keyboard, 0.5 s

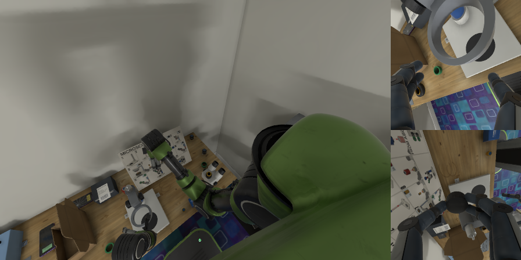R -219 670 364, -6 98 -21, 46 -16 -87, 29, tips 0 -23 144, 12 23 146, -12 23 146. L -261 789 78, -51 82 26, 85 52 2, 115, tips 0 67 145, 12 -65 147, -12 -65 147. Base. Camera 1707, 0 73 68, 100 0 0

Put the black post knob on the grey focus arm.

R> a87 r29 s76 i4 q16 j6 x15
